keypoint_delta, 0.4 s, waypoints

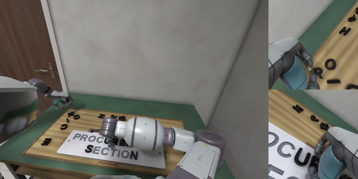R -107 656 553, 0 100 0, 12 0 99, 27, tips 24 25 134, 25 90 135, 9 56 79. L -503 573 766, 0 100 0, -54 0 -84, 13, tips 24 -34 132, 26 -80 135, 9 -54 91. Base. Camera 689, 2 46 89, 100 -5 0

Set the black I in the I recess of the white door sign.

R548478543501499500499499500t500500500i500502500m500499513 L500503499504500505498500495t500495501i500502500m500500502 B500500500
